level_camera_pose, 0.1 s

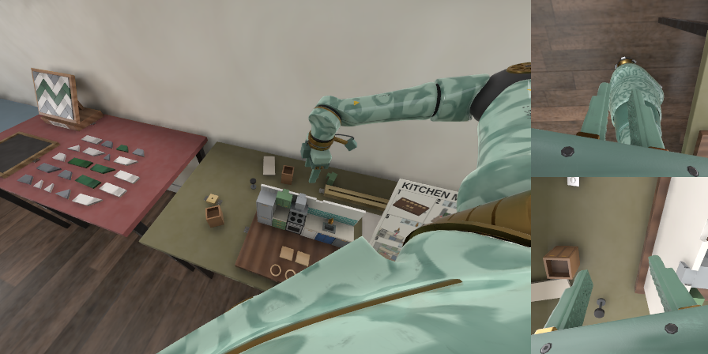R 152 448 395, -1 100 1, 4 1 -100, 60. L -505 364 -13, 0 100 -1, 55 1 83, 20. Base. Head -26 50. Camera 668, 0 77 64, 100 0 0
R538612349499600501504501400060 L374591247500600499555501583020 B500500500 E500500

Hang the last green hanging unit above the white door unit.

R550616359500600501531501405060
